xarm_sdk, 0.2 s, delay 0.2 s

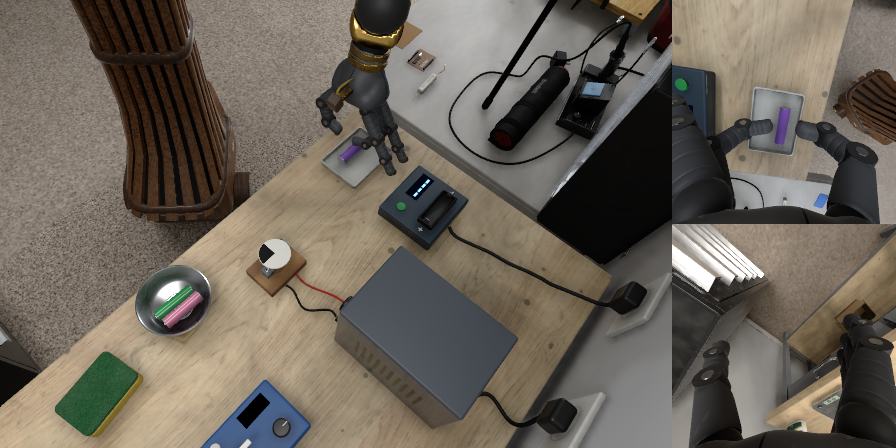R 700 -235 155, 0 0 -100, 0 100 0, 126, tips 0 -75 145, 23 74 147, 0 74 147, -23 74 147. L 470 504 74, 21 -15 -96, -64 -77 -2, 23, tips 0 21 129, 23 -103 129, 0 -19 131, -23 -101 131. Camera 973 424 706, -47 7 -88, 6 100 6
right.set_servo_cartesian([699.8, -235.1, 154.6, -180.0, 0.0, -179.9])
right.set_gripper_position(850)
right.move_thumb(0.0, -75.3, 145.1)
right.move_index(23.0, 73.6, 146.7)
right.move_middle(0.0, 73.6, 146.7)
right.move_ring(-23.0, 73.6, 146.7)
left.set_servo_cartesian([469.5, 504.0, 73.5, -178.9, -15.3, -40.0])
left.set_gripper_position(155)
left.move_thumb(0.0, 21.4, 129.0)
left.move_index(23.0, -102.8, 129.1)
left.move_middle(0.0, -19.3, 130.8)
left.move_ring(-23.0, -101.0, 130.7)

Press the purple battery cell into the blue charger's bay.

right.set_servo_cartesian([699.7, -236.6, 154.0, -180.0, 0.0, -180.0])
left.set_servo_cartesian([452.7, 520.5, 61.5, -180.1, -13.9, -44.9])
left.set_gripper_position(154)
left.move_thumb(0.0, 21.3, 129.1)
left.move_index(23.0, -102.8, 129.3)
left.move_middle(0.0, -19.2, 131.0)
left.move_ring(-23.0, -102.8, 128.8)
